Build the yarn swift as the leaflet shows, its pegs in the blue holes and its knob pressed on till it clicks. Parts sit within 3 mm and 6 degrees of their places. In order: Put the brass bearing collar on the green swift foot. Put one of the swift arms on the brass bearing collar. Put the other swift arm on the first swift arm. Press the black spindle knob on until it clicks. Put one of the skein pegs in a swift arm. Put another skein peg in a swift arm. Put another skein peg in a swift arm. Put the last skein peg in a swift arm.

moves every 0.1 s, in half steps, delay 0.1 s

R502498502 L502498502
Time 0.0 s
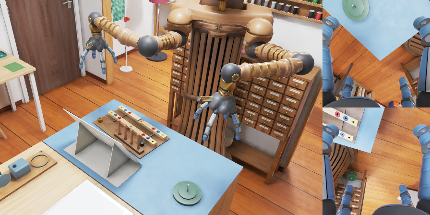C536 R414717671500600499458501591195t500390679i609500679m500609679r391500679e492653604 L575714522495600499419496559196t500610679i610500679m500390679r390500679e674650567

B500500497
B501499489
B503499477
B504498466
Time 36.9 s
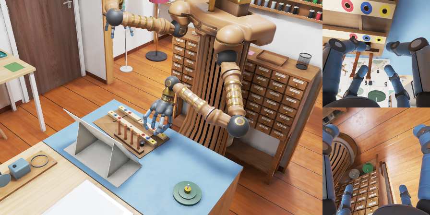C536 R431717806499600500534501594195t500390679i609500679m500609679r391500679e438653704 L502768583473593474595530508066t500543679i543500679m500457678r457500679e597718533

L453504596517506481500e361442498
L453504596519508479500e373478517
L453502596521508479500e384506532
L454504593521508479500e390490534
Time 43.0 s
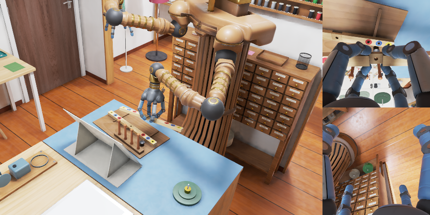C536 R431717807499600499534501594195t500390679i609500679m500609679r391500679e438653704 L500757588490595469596518522044t500532678i530501679m499469678r470499679e577692530

L548464410483478513500i493495497m504507497e577394479
L548470408487476513500e587396486
L548474408493476513500e604440491
L550482406497474514500e616484496
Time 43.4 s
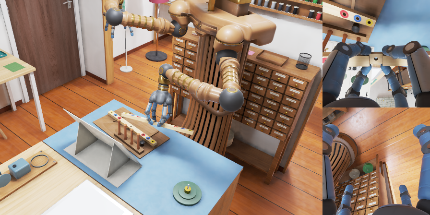C536 R431717807499600499534501594195t500390679i609500679m500609679r391500679e438653704 L510750568487590457588530536044t500532678i530501679m499469678r470499679e597674526

L549484404501472514500e618502502
L549492404505470514500e617512508
L546498407509470513500e605520515
L544502409513468511500i493495497m505507497e593526518
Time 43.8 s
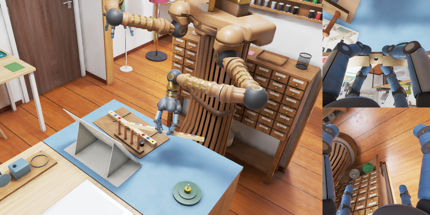C536 R431717806499600499534501594195t500390679i609500679m500609679r391500679e438653704 L520748547487589457575537555044t500532678i530501679m499469678r470499679e623676528

L542506415515468511500e581528518
L541510421517468509500e567526517
L537512425517470507500e553528516
L535516429517470507500e541530515
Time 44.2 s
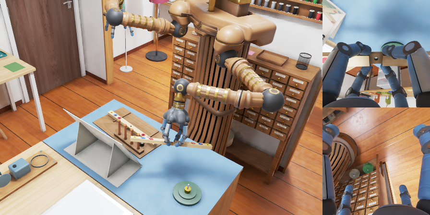C536 R431717806499600500534501594195t500390679i609500679m500609679r391500679e438653704 L529750528490593466557534575044t500532678i530501679m499469678r470499679e639682532

L533516432518470505500e531526512
L533520434520470503500e521526509
L531516434518468503500e512518505
L533516434518468501500e502516502
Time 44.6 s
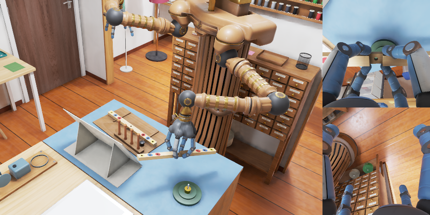C536 R431717806499600500534501594195t500390679i609500679m500609679r391500679e438653704 L536755513493597479537522590044t500532678i530501679m499469678r470499679e645687535

L533516434518468499500e494516498
L531516434518468499500e490512497
L532516436516470499500
L530520442514472497500
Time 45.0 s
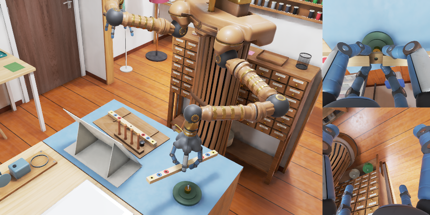C536 R431717806499600500534501594195t500390679i609500679m500609679r391500679e438653704 L543759498497600492513508599044t500532678i530501679m499469678r470499679e644691534

L525530454512476497500
L516536469506484498500
L507536489502494498500e490516499
L502526502e492510499
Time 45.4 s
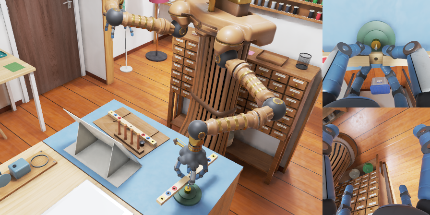C536 R431717806499600500534501594195t500390679i609500679m500609679r391500679e438653704 L547767489500600500498500600044t500532678i530501679m499469678r470499679e642695534

L500510504e494504498
hold
hold
hold
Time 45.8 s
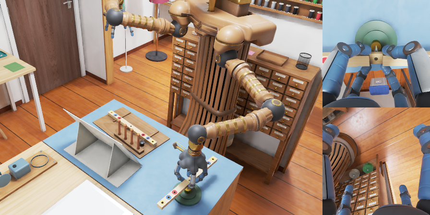C536 R431717806499600500534501594195t500390679i609500679m500609679r391500679e438653704 L547770489500600500499500600044t500532678i530501679m499469678r470499679e642695534

L500496502
hold
L498494504
L498494506
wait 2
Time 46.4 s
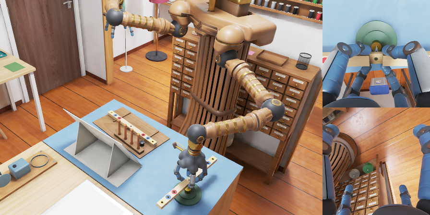C536 R431717806499600500534501594195t500390679i609500679m500609679r391500679e438653704 L547769489500600500499500600044t500532678i530501679m499469678r470499679e641695534

hold
L500506504
L498516506
L498520506500502498500
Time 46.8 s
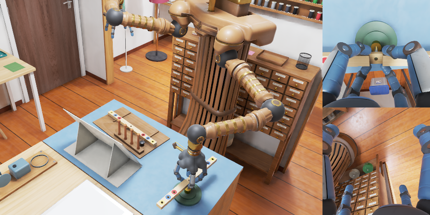C536 R431717806499600500534501594195t500390679i609500679m500609679r391500679e438653704 L547771490500600500499500600044t500532678i530501679m499469678r470499679e641697534

L500518504
L500512502
L502504502498500500500
L504500502
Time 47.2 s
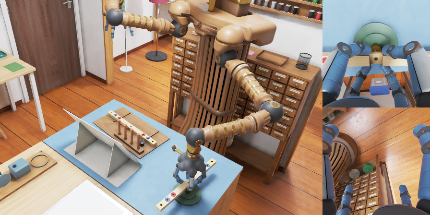C536 R431717806499600500534501594195t500390679i609500679m500609679r391500679e438653704 L547775490501600500499500600044t500532678i530501679m499469678r470499679e641698534

L504502502
L502504502
L500506502
L500512502
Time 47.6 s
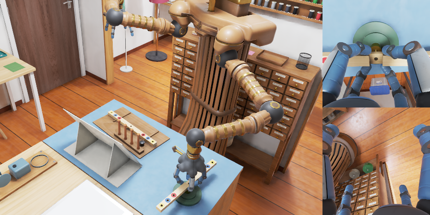C536 R431717806499600500534501594195t500390679i609500679m500609679r391500679e438653704 L547776489501600499499501600044t500532678i530501679m499469678r470499679e641699534

L500518502
L500522504e492508499
L500522504e492508499
L502514502e492508499
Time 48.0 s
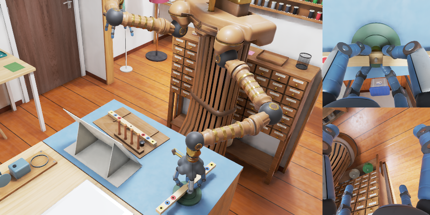C536 R431717806499600500534501594195t500390679i609500679m500609679r391500679e438653704 L547782490501600500499501600044t500532678i530501679m499469678r470499679e640701535

L502506502
hold
hold
hold
L500498502t500497499i496497499m503504499r505503498
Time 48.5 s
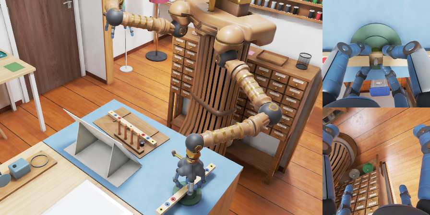C536 R431717806499600500534501594195t500390679i609500679m500609679r391500679e438653704 L547783489501600499499501600044t500532678i530501679m499468678r470498679e640702535

Lt500499500i499500500m500501500r501500500
Lt500501500i501500500m500499500r499500500
Lt500502500i502500500m500498500r498501500
Lt500503500i503499500m501497500r498501500
Lt500503500i503499500m501497500r497501500
Lt500509500i510499500m501491500r488501499
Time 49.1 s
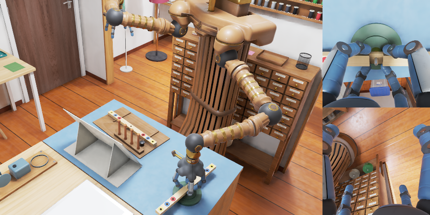C536 R431717806499600500534501594195t500390679i609500679m500609679r391500679e438653704 L547783489501600499499501600049t500535679i533502679m499466679r467498680e640702535

Lt500507500i510499500r489501499
Lr492501499
hold
Li501499500r500501500
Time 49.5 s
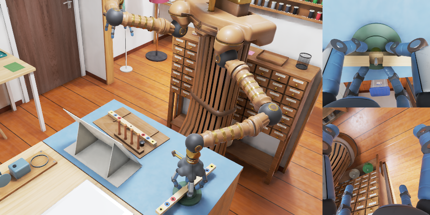C536 R431717806499600500534501594195t500390679i609500679m500609679r391500679e438653704 L547783489501600499499501600065t500542679i543501679m499458679r457499678e640702535

hold
hold
L500474504
L498450506500502502500
L488438523496506506500e512472499
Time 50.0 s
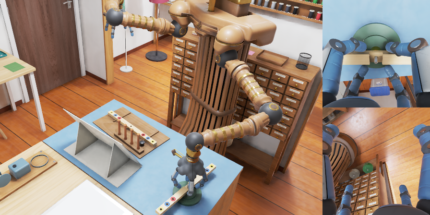C536 R431717806499600500534501594195t500390679i609500679m500609679r391500679e438653704 L547778490501600499500501600065t500542679i543500679m499458679r457500678e641700535

L475442544491514511500
L460454563485520513500
L451470576483524517500
L448478582481526517500e521514511
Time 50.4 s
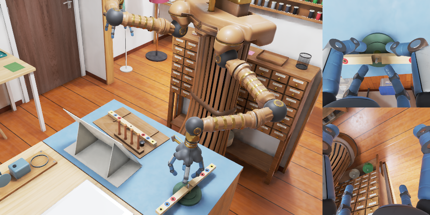C536 R432717806499600500534501594195t500390679i609500679m500609679r391500679e438653704 L538768502490599490513512598065t500542679i543500679m499458679r457500678e646698536

L450478582479528517500e513508507
L450476582479528517500e508508505
L448476582479526517500e498510502
L448478582477526516500
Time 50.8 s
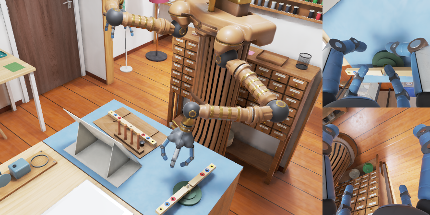C536 R431717806499600500534501594195t500390679i609500679m500609679r391500679e438653704 L526763519475594477530530591065t500542679i543500679m499458679r457500678e649700538

L448480584477526514500
L444480588477526510500e463506485
L440480590478526508500e444500478
L440484590480528503500e428500475
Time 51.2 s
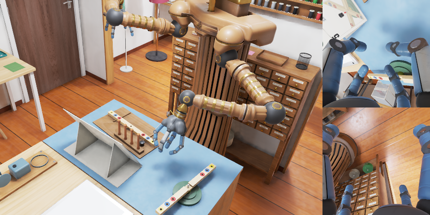C536 R431717806499600500534501594195t500390679i609500679m500609679r391500679e438653704 L514759537462587467544548576065t500542679i543500679m499458679r457500678e641701535

L440486590482528499500e410498472
L438488591484526495500e391486467
L438492591485526491500e374480471
L438494591489526487500e368478475
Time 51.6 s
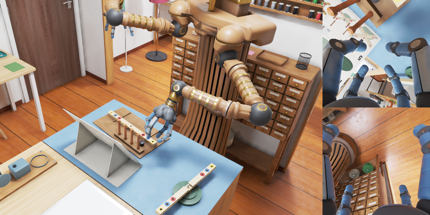C536 R431717806499600500534501594195t500390679i609500679m500609679r391500679e438653704 L500757556458584465559555559065t500542679i543500679m499458679r457500678e619699529

L438496591493526484500e361476486
L438498591497526480500e357474494
L438500589500528478500e360478506
L438504587504528476500e367484515
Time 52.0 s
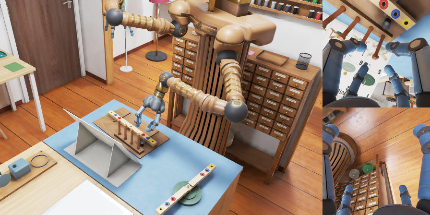C536 R431717807499600500534501594195t500390679i609500679m500609679r391500679e438653704 L486757576464588470577547543065t500542679i543500679m499458679r457500678e589693528

L442506582506526474500e375484521
L443506578508526473500e386486526
L445506576510526475500e394496533
L445508576512526475500e400498537
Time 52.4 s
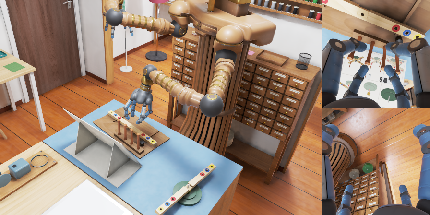C536 R431717807499600500534501594195t500390679i609500679m500609679r391500679e438653704 L473759594477595481592527528065t500542679i543500679m499458679r457500678e563690534

L447510574512526477500
L447508574515526479500
L449512572515524479500
L454522563513522481500e427516547
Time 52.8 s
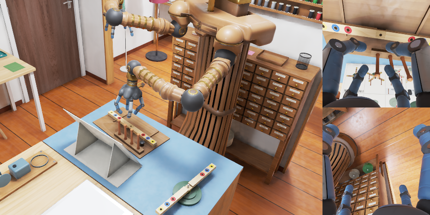C536 R431717807499600500534501594195t500390679i609500679m500609679r391500679e438653704 L461762613495600494599506509065t500542679i543500679m499458679r457500678e543692544

L462532553511518487500e443520542
L478546532510512493500e468530528
L493558515506506498500
L500554502
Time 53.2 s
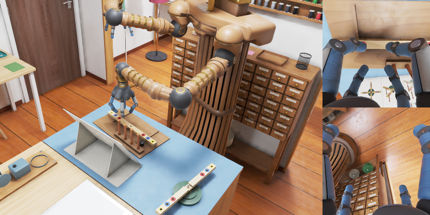C536 R431717807499600499534501594195t500390679i609500679m500609679r391500679e438653704 L456772619501600500600499502065t500542679i543500679m499458679r457500678e535697551

L502540500500500502500
L504522498
hold
hold
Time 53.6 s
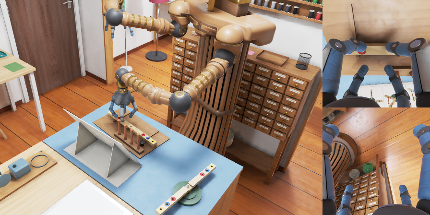C536 R431717807499600499534501594195t500390679i609500679m500609679r391500679e438653704 L456777619500600500600500502065t500542679i543500679m499458679r457500678e535701551

L502498500
hold
hold
L504500498
L506500498
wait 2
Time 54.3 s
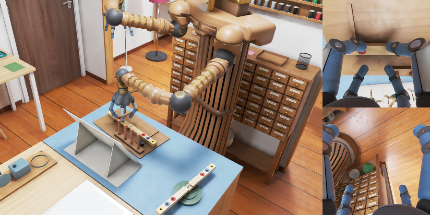C536 R431717807499600499534501594195t500390679i609500679m500609679r391500679e438653704 L456778619500600500600500502065t500542679i543500679m499458679r457500678e535701551

hold
L504512500
L504526500
L504534498
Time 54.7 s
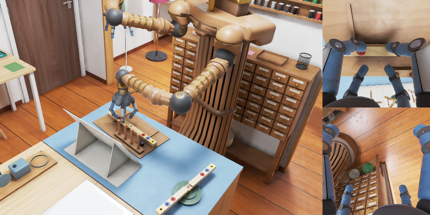C536 R431717807499600499534501594195t500390679i609500679m500609679r391500679e438653704 L457781619500600500600500502065t500542679i543500679m499458679r457500678e536703551

L504534498e500514504
L504532498500502500500
L504524500
L504516502
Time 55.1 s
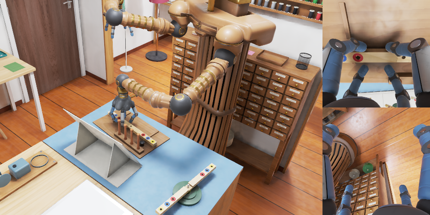C536 R431717807499600499534501594195t500390679i609500679m500609679r391500679e438653704 L457788619500600500600500501065t500542679i543500679m499458679r457500678e536706552

L504508500
hold
L502500498
hold
hold
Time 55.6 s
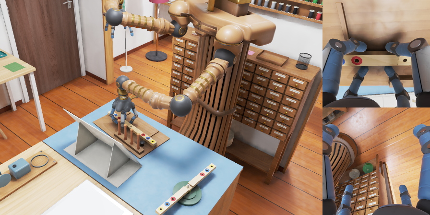C536 R431717807499600499534501594195t500390679i609500679m500609679r391500679e438653704 L457789619500600500600500501065t500542679i543500679m499458679r457500678e536707552

Lt500497500i497500500m501502500r502500500
Lt500495500i495500500m501504500r504500500
Li495500500m500504500
Lt500495500i495500500m500504500r504500500
Lt500495500i495500500m500504500r504500500
